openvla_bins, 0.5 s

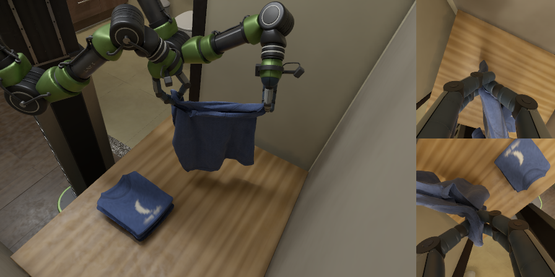R -110 -115 770, 1 66 75, -96 22 -19, 1, tips 0 -22 143, 12 -5 143, -12 -2 144. L 178 -95 790, 7 75 66, -24 65 -72, 0, tips 0 4 144, 12 5 144, -12 -6 147. Base. Camera 903, 9 -68 -73

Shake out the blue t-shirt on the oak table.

120 97 95 132 134 110 0 128 128 128 128 128 128 128 128 128 144 87 106 120 132 113 0 128 128 128 128 128 128 128 128 128 128 128 128
